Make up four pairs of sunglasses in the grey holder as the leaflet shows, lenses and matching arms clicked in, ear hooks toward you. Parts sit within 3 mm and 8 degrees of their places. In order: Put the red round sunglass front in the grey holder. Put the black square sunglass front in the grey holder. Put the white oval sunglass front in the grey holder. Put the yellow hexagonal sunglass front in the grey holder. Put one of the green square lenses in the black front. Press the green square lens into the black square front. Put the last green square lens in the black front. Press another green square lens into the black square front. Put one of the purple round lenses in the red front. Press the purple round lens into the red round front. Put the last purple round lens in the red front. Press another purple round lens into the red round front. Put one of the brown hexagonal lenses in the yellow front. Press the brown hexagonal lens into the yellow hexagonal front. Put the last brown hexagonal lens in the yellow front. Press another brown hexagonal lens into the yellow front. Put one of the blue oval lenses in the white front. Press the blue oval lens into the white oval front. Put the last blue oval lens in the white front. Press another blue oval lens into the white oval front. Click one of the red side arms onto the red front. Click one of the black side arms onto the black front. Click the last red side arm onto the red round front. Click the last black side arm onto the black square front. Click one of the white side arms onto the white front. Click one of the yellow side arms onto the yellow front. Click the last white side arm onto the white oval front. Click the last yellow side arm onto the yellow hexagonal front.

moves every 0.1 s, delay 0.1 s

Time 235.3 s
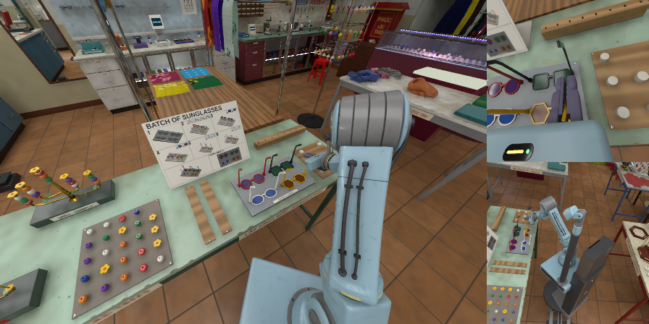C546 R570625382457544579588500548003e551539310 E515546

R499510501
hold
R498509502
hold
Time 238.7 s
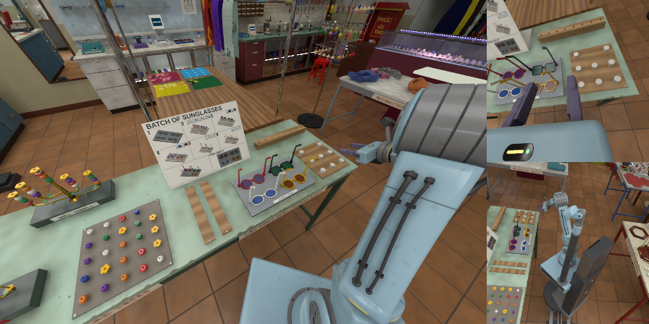C546 R600598366457544579588500548050e564529293 E515546

hold
hold
hold
hold
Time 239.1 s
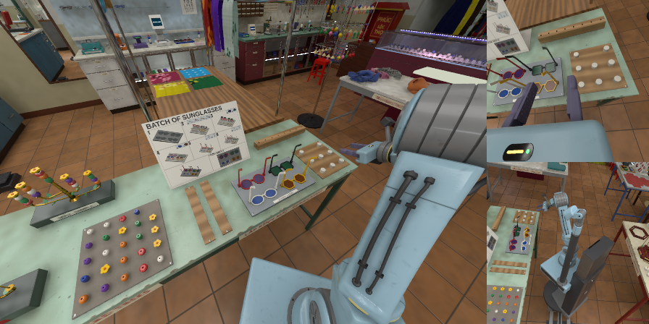C546 R600598366457544579588500548050e564529293 E515546

done
